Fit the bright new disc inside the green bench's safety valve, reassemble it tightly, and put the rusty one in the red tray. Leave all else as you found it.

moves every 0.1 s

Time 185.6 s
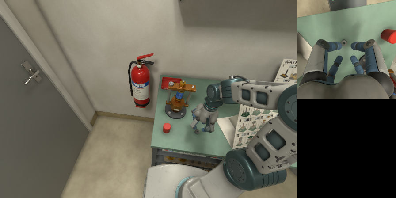C552 R570661334500600500452500588044t500469657i531500657m500531658r469500657e581548282

R506508496
R500502500500498500500
hold
hold
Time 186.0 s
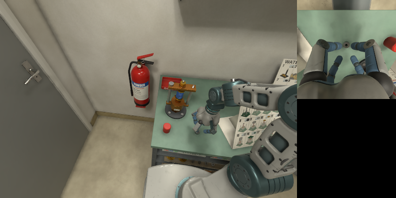C552 R572664333500600499440500580044t500469657i531500657m500531658r469500657e581548283

hold
hold
hold
R500512500
R500525501t500505500i495500500m500495500r504500500
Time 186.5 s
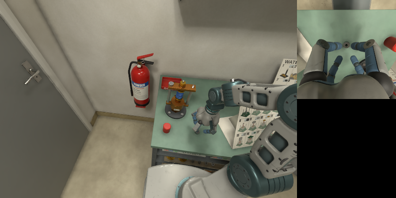C552 R572665333500600500440500580044t500469657i531500657m500531658r469500657e581548284

R500529501
R500526500t500505500i495500500m500495500r504500500e498511519
R500520499t500505500i495500500m500495500r504500500e499509513
R500514499501500500500t500505500i495500500m500495500r504500500e499507508
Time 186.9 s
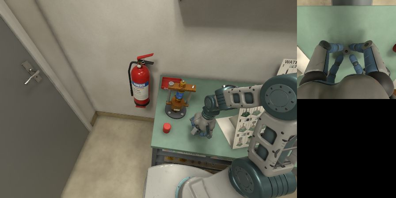C552 R572676333500600499440501580033t500474658i526500657m500526658r473500657e580553293

R500507500t500505500i495500500m500495500r504500500e499503505
Rt500505500i495500500m500495500r504500500e500501501
Rt500505500i495500500m500495500r504500500
Rt500500499i499500500m500500499r504500500
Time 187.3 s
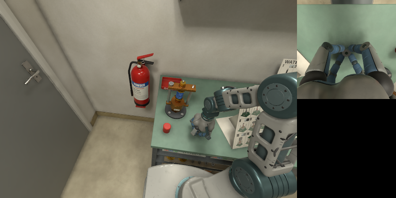C552 R572679333500600500440500580023t500480658i521500658m500522658r477500657e580553294

R500501500t500502499i498500499m500497499r501500500
Rt500508497i490500495m500489495r508500496
Rt500513494i482500491m500481491r516500492
Rt500515492i478500488m500477488r520500489
R500500500
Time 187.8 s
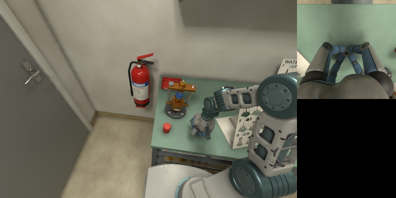C552 R572679333500600500440500580020t500481657i519500657m500521657r479500657e580553294

R500495500t500514493
R500488500500499500500
R500480500500492500500
R499472501500482500500
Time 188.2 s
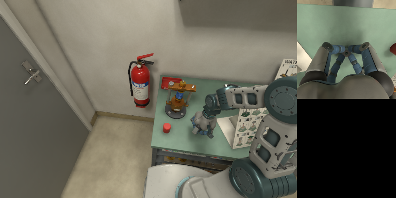C552 R572674333500600500437500577020t500481657i519500657m500521657r480500657e580551290

R497462506500470500500
R495454511500460500500
R493452518500452500500
R491453523500448499500
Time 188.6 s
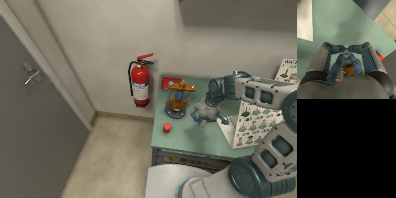C552 R570653339500600501403500522020t500481657i519500657m500521657r480500657e582548280

R491455525499446499500
R492455525499446500500
R493455525500446500500
R494456526500446500500
